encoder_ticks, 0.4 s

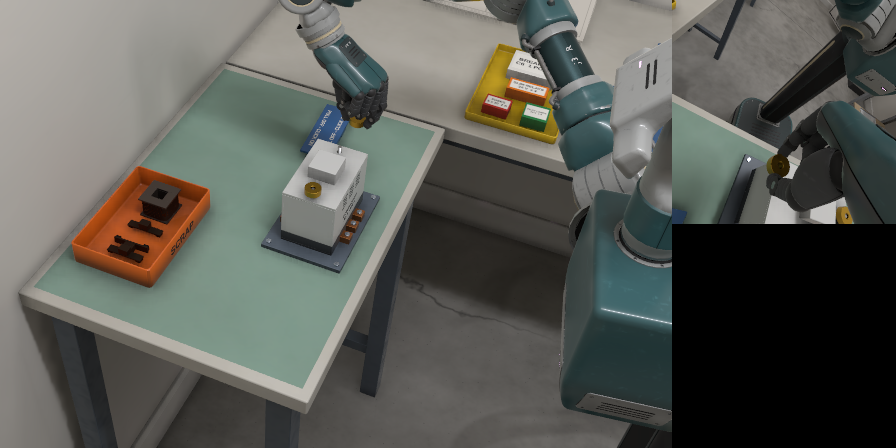R joints 130 52 -130 84 138 -115 -137, 438 -308 153, 0 0 -100, -97 26 0, 9, tips 15 31 124, 15 65 125, 6 44 63, -10 41 57, -22 42 52. Torso joints 528. Base. Camera 295 740 977, 11 -70 -71, -97 -22 7
3528,2641,571,3004,3614,737,485,9,15,31,124,15,65,125,6,44,63,-10,41,57,-22,42,52,528,0,0,2048

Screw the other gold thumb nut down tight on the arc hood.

3522,2544,553,3037,3550,739,264,0,16,45,120,17,52,121,6,45,63,-11,42,56,-22,42,51,527,0,0,2048
